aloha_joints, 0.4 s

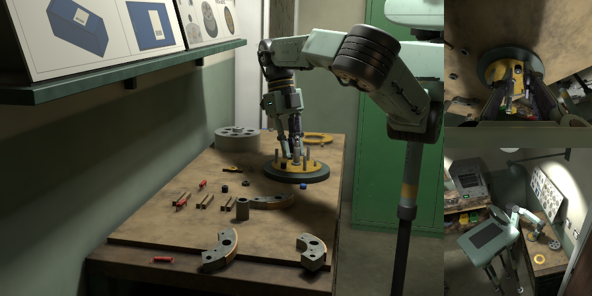R joints -40 116 74 130 55 101 -17, 493 -112 918, -7 29 -96, -97 -25 0, 20. Torso joints 583. Camera 995 932 1244, -28 -92 -27, -95 30 -1
[-0.697, 2.022, 1.292, 2.263, 0.967, 1.769, -0.297, 0.17, 0.583]

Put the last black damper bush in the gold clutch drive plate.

[-0.707, 2.045, 1.241, 2.231, 0.922, 1.806, -0.282, 0.17, 0.583]
